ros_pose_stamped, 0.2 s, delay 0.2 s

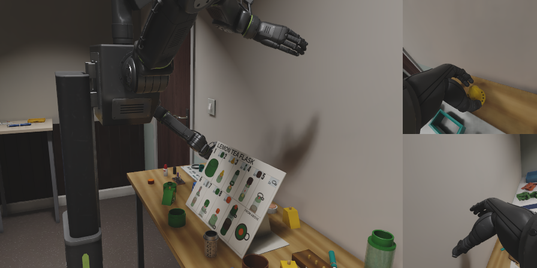R 476 -274 616, 85 31 -43, 33 -94 -4, 81, tips 13 -10 103, 18 89 104, 3 90 105, -11 90 102, -24 88 86. L 562 274 38, 36 -33 -88, -67 -74 0, 41, tips 13 -13 104, 20 -66 105, 5 -66 105, -8 -33 55, -18 -33 49. Base. Camera -158 -1063 586, 40 88 -24, 91 -41 2
right_pose: {position: {x: 0.4757, y: -0.2737, z: 0.6160}, orientation: {x: -0.837, y: -0.130, z: -0.521, w: 0.105}}
right_gripper: {position: 0.0806}
right_thumb: {thumb_x: 0.0125, thumb_y: -0.0103, thumb_z: 0.1033}
right_index: {index_x: 0.0178, index_y: 0.0890, index_z: 0.1043}
right_middle: {middle_x: 0.0033, middle_y: 0.0896, middle_z: 0.1053}
right_ring: {ring_x: -0.0106, ring_y: 0.0899, ring_z: 0.1022}
right_little: {little_x: -0.0237, little_y: 0.0879, little_z: 0.0858}
left_pose: {position: {x: 0.5621, y: 0.2742, z: 0.0385}, orientation: {x: 0.904, y: -0.349, z: 0.232, w: 0.091}}
left_gripper: {position: 0.0406}
left_thumb: {thumb_x: 0.0128, thumb_y: -0.0128, thumb_z: 0.1044}
left_index: {index_x: 0.0196, index_y: -0.0659, index_z: 0.1054}
left_middle: {middle_x: 0.0054, middle_y: -0.0660, middle_z: 0.1050}
left_ring: {ring_x: -0.0084, ring_y: -0.0333, ring_z: 0.0549}
left_little: {little_x: -0.0176, little_y: -0.0332, little_z: 0.0495}
base: {forward: 0.0000, left: 0.0000, turn_left: 0.000}

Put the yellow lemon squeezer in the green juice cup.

right_pose: {position: {x: 0.4752, y: -0.2734, z: 0.6163}, orientation: {x: -0.837, y: -0.131, z: -0.522, w: 0.104}}
left_pose: {position: {x: 0.5645, y: 0.2712, z: 0.0327}, orientation: {x: 0.903, y: -0.349, z: 0.233, w: 0.090}}
left_gripper: {position: 0.0350}
left_thumb: {thumb_x: 0.0128, thumb_y: -0.0168, thumb_z: 0.1044}
left_index: {index_x: 0.0196, index_y: -0.0619, index_z: 0.1054}
left_middle: {middle_x: 0.0054, middle_y: -0.0625, middle_z: 0.1050}
left_ring: {ring_x: -0.0085, ring_y: -0.0333, ring_z: 0.0549}
left_little: {little_x: -0.0172, little_y: -0.0332, little_z: 0.0496}
